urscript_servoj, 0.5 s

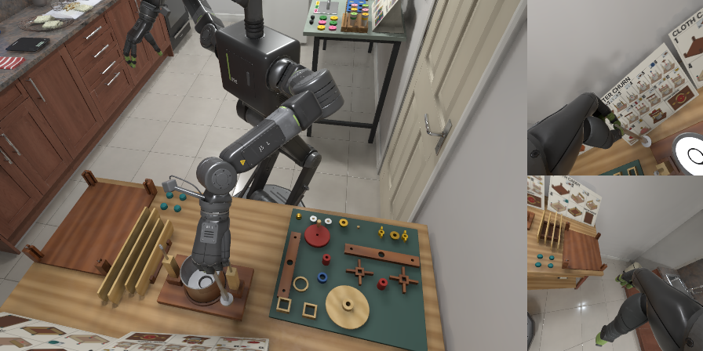R joints 40 115 -3 138 107 -72 44, 273 -317 437, 0 0 -100, 100 0 0, 96, tips 15 -12 123, 21 106 124, 4 106 125, -13 107 122, -28 104 102. L joints -45 133 29 70 96 -54 55, 578 508 359, 0 0 -100, -78 -63 0, 0, tips 15 -37 124, 16 -54 126, 6 -45 63, -10 -43 55, -22 -42 51. Torso joints 372. Base. Camera 696 862 1042, -42 -52 -74, -74 67 -4
servoj([0.7017, 2.0088, -0.0592, 2.4163, 1.8718, -1.2483, 0.7710]) # right
rq_move(0) # right
set_thumb([0.015, -0.012, 0.123]) # right
set_index([0.021, 0.106, 0.124]) # right
set_middle([0.004, 0.106, 0.125]) # right
set_ring([-0.013, 0.107, 0.122]) # right
set_little([-0.028, 0.104, 0.102]) # right
servoj([-0.7903, 2.3192, 0.5005, 1.2273, 1.6755, -0.9355, 0.9615]) # left
rq_move(255) # left
set_thumb([0.015, -0.037, 0.124]) # left
set_index([0.016, -0.054, 0.126]) # left
set_middle([0.006, -0.045, 0.063]) # left
set_ring([-0.010, -0.043, 0.055]) # left
set_little([-0.022, -0.042, 0.051]) # left
set_torso([0.372])
set_base([0.000, 0.000, 0.0000])

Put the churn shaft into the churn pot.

servoj([0.7037, 2.0078, -0.0616, 2.4168, 1.8717, -1.2483, 0.7710]) # right
servoj([-0.8040, 2.4446, 0.6015, 1.3017, 1.6263, -1.0581, 1.1849]) # left
set_thumb([0.017, -0.049, 0.120]) # left
set_index([0.018, -0.042, 0.122]) # left
set_middle([0.006, -0.044, 0.063]) # left
set_ring([-0.010, -0.043, 0.056]) # left
set_base([0.000, 0.000, 0.0001])
